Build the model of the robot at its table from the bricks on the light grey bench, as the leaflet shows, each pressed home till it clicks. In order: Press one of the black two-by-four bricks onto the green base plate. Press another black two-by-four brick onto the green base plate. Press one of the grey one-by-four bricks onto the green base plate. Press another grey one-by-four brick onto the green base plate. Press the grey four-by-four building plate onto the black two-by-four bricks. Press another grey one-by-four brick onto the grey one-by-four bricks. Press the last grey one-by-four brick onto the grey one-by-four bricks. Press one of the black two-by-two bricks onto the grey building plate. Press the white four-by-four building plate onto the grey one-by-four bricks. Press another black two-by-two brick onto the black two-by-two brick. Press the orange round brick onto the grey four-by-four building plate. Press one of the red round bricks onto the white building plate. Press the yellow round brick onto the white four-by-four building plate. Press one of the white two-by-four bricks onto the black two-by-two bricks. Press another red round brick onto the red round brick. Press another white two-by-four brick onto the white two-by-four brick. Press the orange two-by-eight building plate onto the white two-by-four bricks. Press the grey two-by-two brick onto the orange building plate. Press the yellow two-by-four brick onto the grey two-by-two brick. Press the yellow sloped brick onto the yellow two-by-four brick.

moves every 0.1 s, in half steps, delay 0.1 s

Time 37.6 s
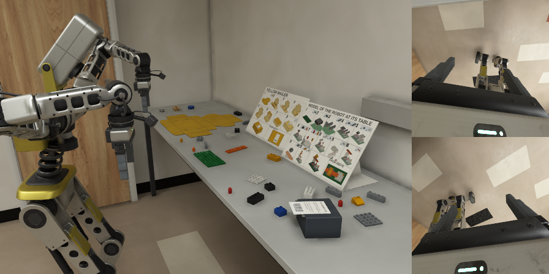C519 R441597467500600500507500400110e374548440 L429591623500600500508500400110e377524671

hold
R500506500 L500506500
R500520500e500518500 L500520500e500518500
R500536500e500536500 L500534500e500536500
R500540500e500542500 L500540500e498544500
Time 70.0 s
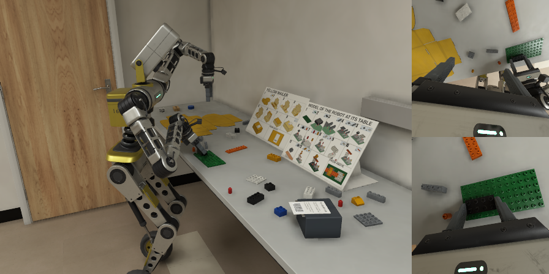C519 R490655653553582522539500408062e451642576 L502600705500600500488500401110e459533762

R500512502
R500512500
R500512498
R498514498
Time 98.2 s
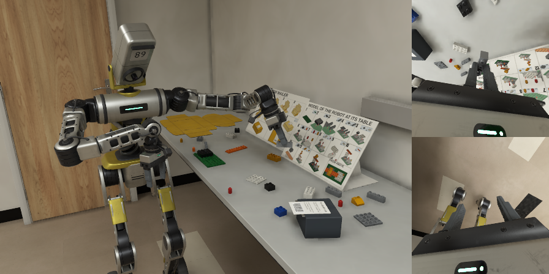C519 R448645541500600500450500413072e381600516 L577620567539591488530500595014e541594640

B543500500
B534500500
B525500500
B514500500
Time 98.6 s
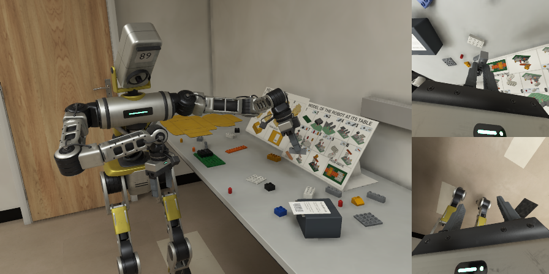C519 R455645523500600500450500413072e388601498 L584620549539591488530500595014e548594622

B505500501
B501500505
B502500511
B504500518
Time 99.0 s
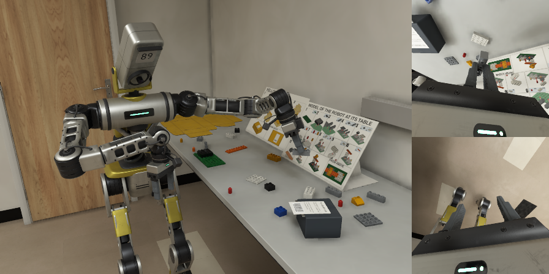C519 R457645520500600500451500413072e390601494 L586620546539591488530500595014e549594619

B506500525
R502500501 L500500503 B508500532
B509500538
B510501544
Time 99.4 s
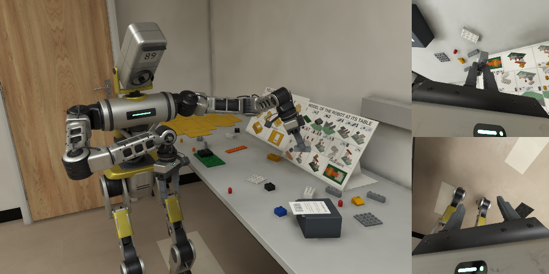C519 R464645521500600500457500410072e399601490 L590620556540591491523500597014e548593627

B511501550
L501500501 B512501556
B513500561
R501500501 B514501565
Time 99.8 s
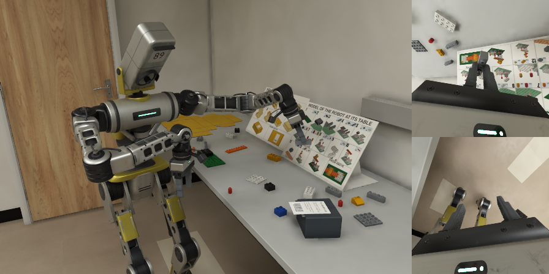C519 R477645524500600500471500404072e418601484 L597620578540591497508500600014e545593642

B515501569
B516501573
L500500503 B517501576
B518501578
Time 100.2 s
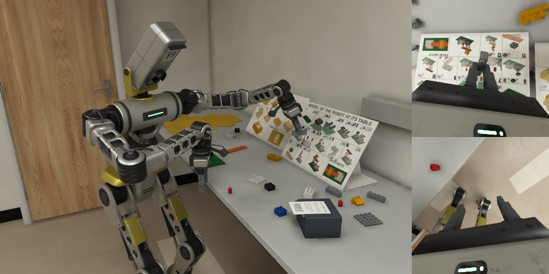C519 R494645532500600500491500400072e445601480 L600620609540591505487500599014e536593661

B518501581
B518501583
B518502584
B518502584
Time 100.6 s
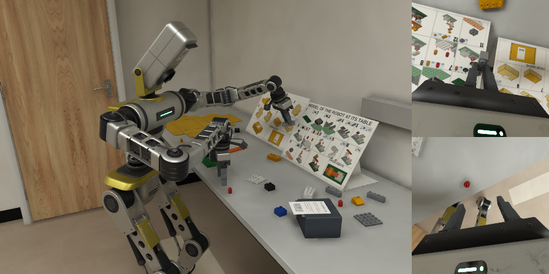C519 R512645545500600500516500401072e476601483 L596620646538591515464500593014e521593680

B518502584
B518501584
B518501583
B518501581
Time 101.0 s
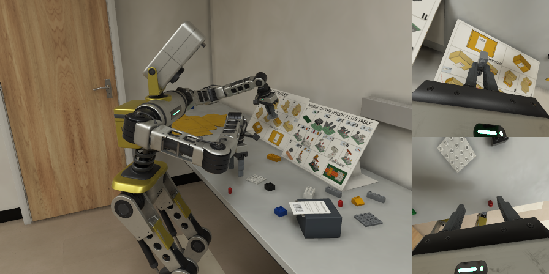C519 R526645563500600500540500408072e508601494 L582620682533591524441500581014e501593696

B518501579
B517501576
B516501572
L500500500 B515501568
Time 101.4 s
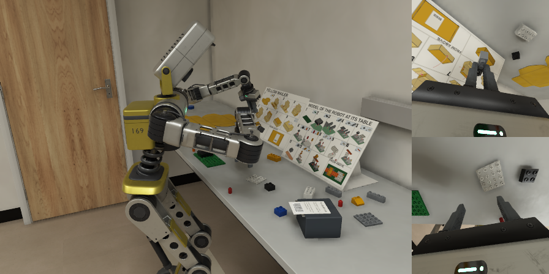C519 R535645583500600500561500421072e534601511 L561620712526591531424500565014e479593706

B514501565
B513501560
L500500500 B512501555
B511500549
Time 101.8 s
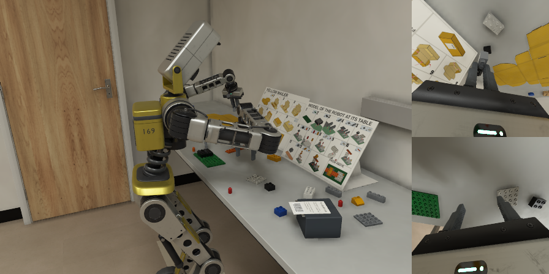C519 R539645600500600500575500434072e552601530 L539620732520591535412500548014e459593710

R501500498 L501500498 B509500544
B508500537
B507501531
L502500501 B506500525
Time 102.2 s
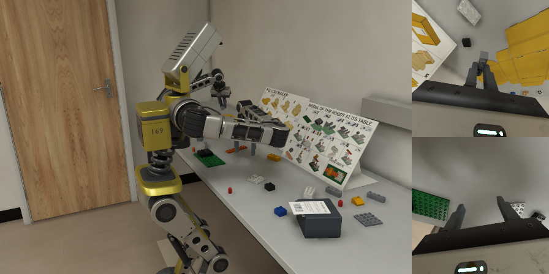C519 R540645612500600500584500445072e561601544 L521620742515591538407500536014e446593710

B504500518
R501500498 L504500498 B502500511
L501500498
L500500500
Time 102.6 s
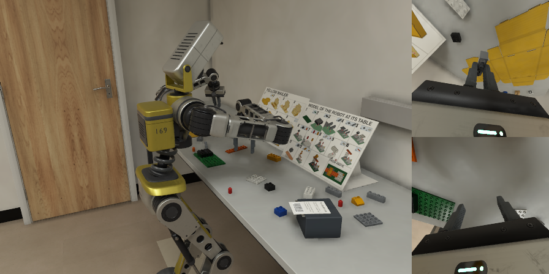C519 R540645617500600500587500450072e565601551 L514620746512591539405500530014e441593710

hold
hold
hold
R512496482500490500500 L495506478500486500500
